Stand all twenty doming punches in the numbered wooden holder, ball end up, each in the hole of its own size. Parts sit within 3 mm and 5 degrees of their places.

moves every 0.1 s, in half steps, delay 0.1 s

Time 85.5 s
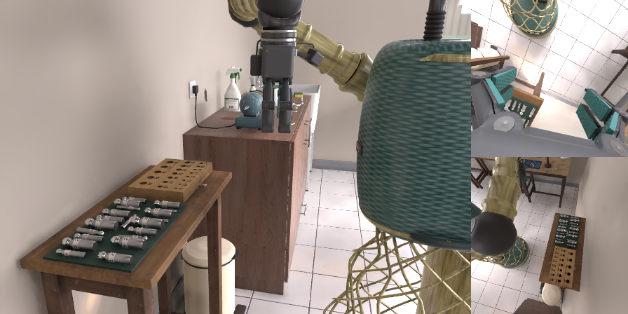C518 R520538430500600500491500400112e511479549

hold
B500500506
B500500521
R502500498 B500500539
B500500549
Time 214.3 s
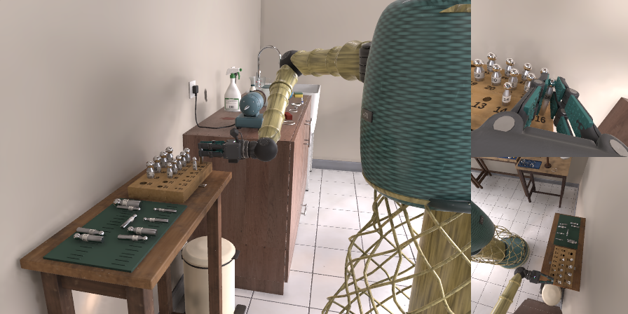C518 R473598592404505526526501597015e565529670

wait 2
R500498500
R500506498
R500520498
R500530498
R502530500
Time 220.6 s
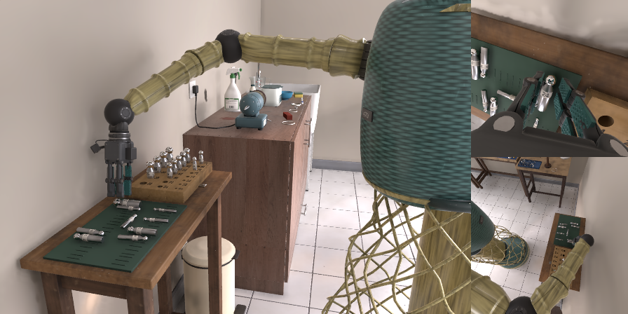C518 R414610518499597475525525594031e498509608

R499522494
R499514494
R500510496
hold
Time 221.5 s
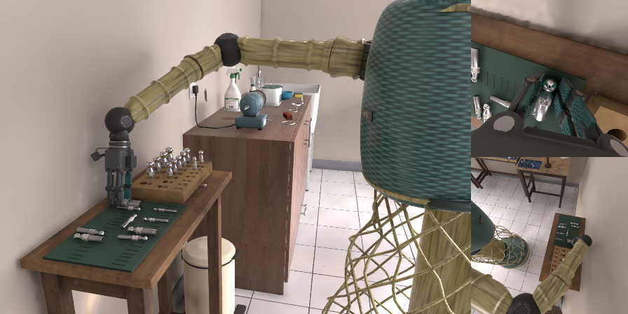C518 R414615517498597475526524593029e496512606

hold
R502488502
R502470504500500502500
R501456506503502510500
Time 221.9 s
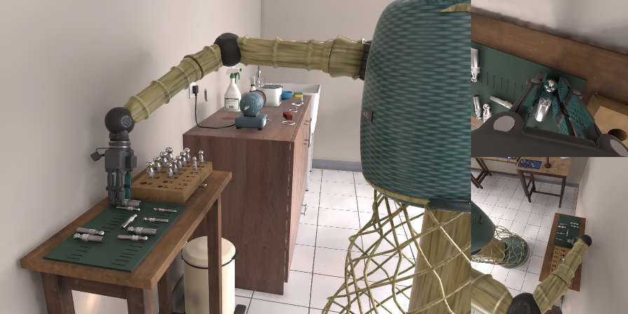C518 R414615517498597475526524593023e497511606

R501452506507502523500
R505456507510502531500e519448524
R505464509510502533500e520446520
R507468513510504533500e518448516
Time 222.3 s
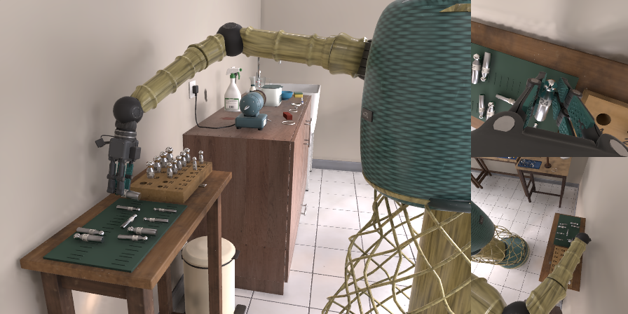C518 R414606519482596480523524594023e500502610

R508470515510504533500e517450512
R510472515510504531500
R512474516512502532500
R514478518512502532500
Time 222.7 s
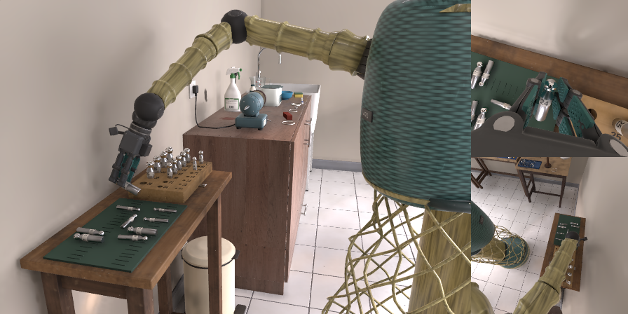C518 R415600522457590488520522595023e503491613

R514480518512504532500
R514480520512506534500
R514482518514504534500
R516484518514504534500
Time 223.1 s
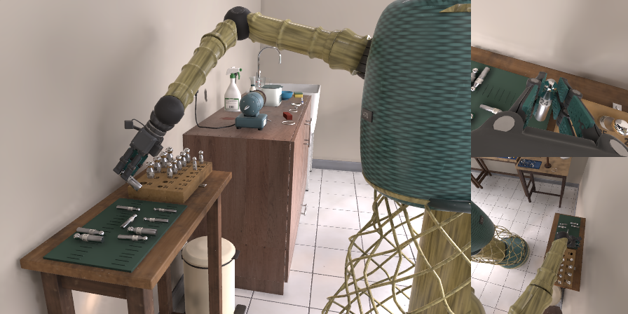C518 R418595526436577498518518597023e506489617

R516484520514506532500
R518488522514506532500
R518488520514506534500
R518488522514506534500
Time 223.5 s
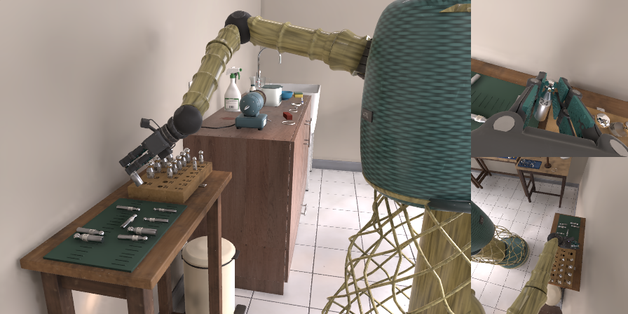C518 R421592531419558507518513598023e507493620

R518490522514506532500
R517492524516506532500
R518492520516508534500
R520496522514508534500
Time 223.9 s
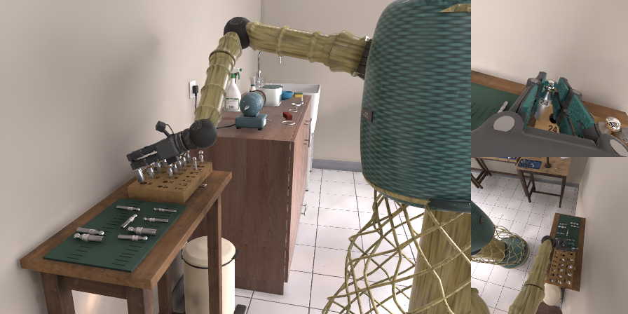C518 R425590536408535516520507598023e506498620

R520504522514508532500
R518510520515508528500
R513522512511506523500
R507522507506504515500
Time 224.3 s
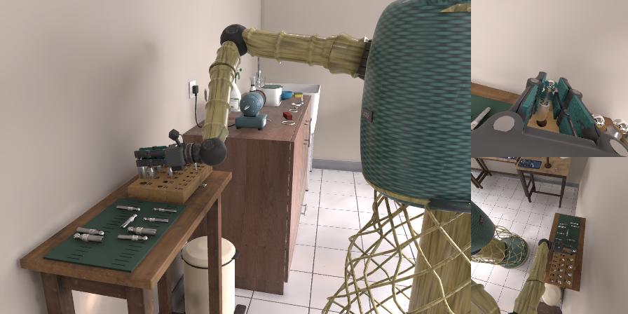C518 R429590541403511524524502597023e503505616

R504512504
R502502500e495500489
hold
hold
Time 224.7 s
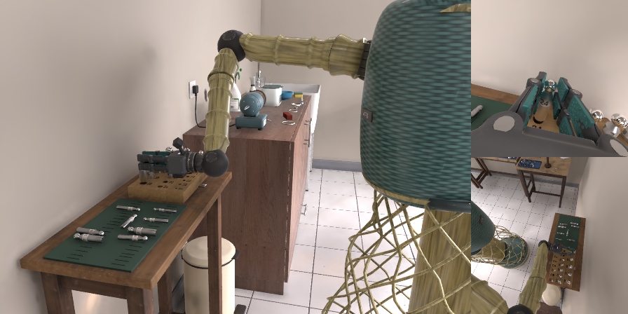C518 R430594543403504526526501597023e500509613

R500506498
R500512498
R500512498
R498506500
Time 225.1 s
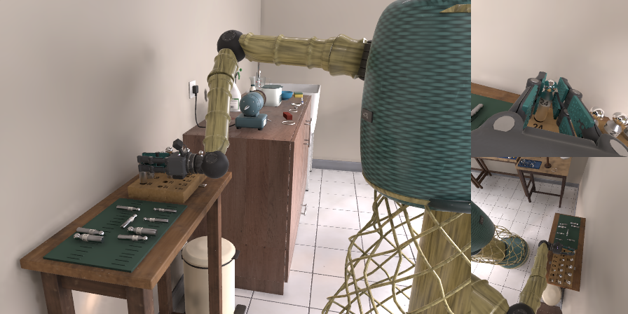C518 R430595542403504526526501597023e500509612

R500502502
R500502500
hold
R500502502
hold
